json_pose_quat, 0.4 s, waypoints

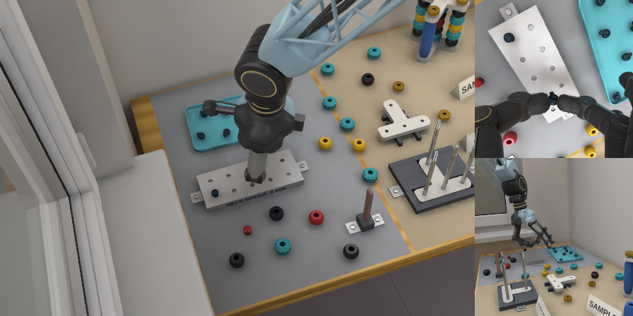R 628 350 853, 18 5 -98, 90 -41 14, 7, tips 0 -17 158, 30 95 176, 0 14 161, -30 95 176. Base. Camera -47 462 1715, 62 -6 -78, -19 -98 -8
{"arm": {"position": [0.628, 0.350, 0.853], "rotation": [0.029, 0.835, 0.542, 0.089], "gripper": 0.007, "thumb": [0.000, -0.017, 0.158], "index": [0.030, 0.095, 0.176], "middle": [0.000, 0.014, 0.161], "ring": [-0.030, 0.095, 0.176]}, "base": [0.000, 0.000, 0.000]}

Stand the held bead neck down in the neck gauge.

{"arm": {"position": [0.637, 0.394, 0.833], "rotation": [0.058, 0.961, 0.268, 0.032], "gripper": 0.000, "thumb": [0.000, -0.008, 0.153], "index": [0.030, 0.096, 0.176], "middle": [0.000, 0.002, 0.154]}}
